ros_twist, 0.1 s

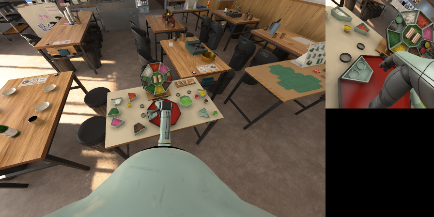R 653 40 888, 0 0 -100, 96 28 1, 115, tips 19 -11 148, 31 123 150, 8 123 150, -13 48 79. Base. Head 1 53. Camera 104 1 1679, 60 1 -80, 1 -100 0

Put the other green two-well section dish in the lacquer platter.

twist: {linear: {x: -0.078, y: -0.257, z: 0.030}, angular: {x: 0.00, y: 0.00, z: 0.00}}
gripper: {position: 0.115}
thumb: {thumb_x: 0.000, thumb_y: 0.000, thumb_z: 0.000}
index: {index_x: 0.000, index_y: 0.000, index_z: 0.000}
middle: {middle_x: 0.000, middle_y: 0.000, middle_z: 0.000}
ring: {ring_x: 0.000, ring_y: 0.000, ring_z: 0.000}
cmd_vel: {linear: {x: 0.000, y: 0.000}, angular: {z: 0.00}}
head: {pan: 0.00, tilt: 0.00}
